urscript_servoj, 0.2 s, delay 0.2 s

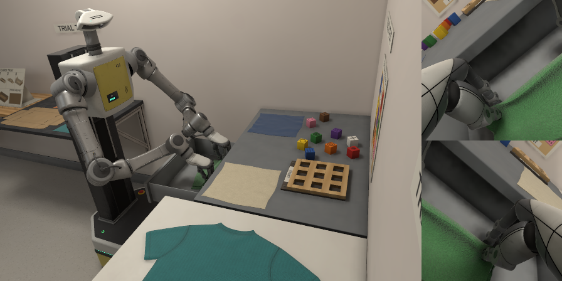R joints 28 27 -58 101 0 -70 65, 615 -81 694, 10 1 -99, 99 9 10, 2, tips 17 40 135, 25 57 136, 4 58 137, -11 52 132. L joints 26 28 -55 101 0 -69 63, 615 102 692, 10 -1 -99, -99 9 -10, 0, tips 17 -40 135, 26 -56 136, 3 -57 137, -11 -52 132. Torso joints 677. Base. Camera 1200 -1124 1528, -41 78 -47, 91 41 -11
servoj([0.4961, 0.4730, -1.0093, 1.7567, -0.0034, -1.2234, 1.1393]) # right
rq_move(250) # right
set_thumb([0.017, 0.040, 0.135]) # right
set_index([0.025, 0.057, 0.136]) # right
set_middle([0.004, 0.058, 0.137]) # right
set_ring([-0.011, 0.052, 0.132]) # right
servoj([0.4590, 0.4932, -0.9661, 1.7708, -0.0028, -1.2041, 1.0986]) # left
rq_move(255) # left
set_thumb([0.017, -0.040, 0.135]) # left
set_index([0.026, -0.056, 0.136]) # left
set_middle([0.003, -0.057, 0.137]) # left
set_ring([-0.011, -0.052, 0.132]) # left
set_torso([0.677])
set_base([0.000, 0.000, 0.0000])

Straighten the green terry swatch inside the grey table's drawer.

servoj([0.4839, 0.4591, -1.0132, 1.6980, -0.0558, -1.1547, 1.1568]) # right
rq_move(255) # right
set_thumb([0.022, 0.079, 0.115]) # right
set_index([0.020, 0.034, 0.125]) # right
set_middle([0.005, 0.043, 0.129]) # right
set_ring([-0.011, 0.051, 0.132]) # right
servoj([0.4486, 0.4800, -0.9672, 1.7167, -0.0470, -1.1382, 1.1149]) # left
set_thumb([0.022, -0.080, 0.115]) # left
set_index([0.019, -0.032, 0.125]) # left
set_middle([0.005, -0.043, 0.129]) # left
set_base([0.000, 0.000, -0.0003])
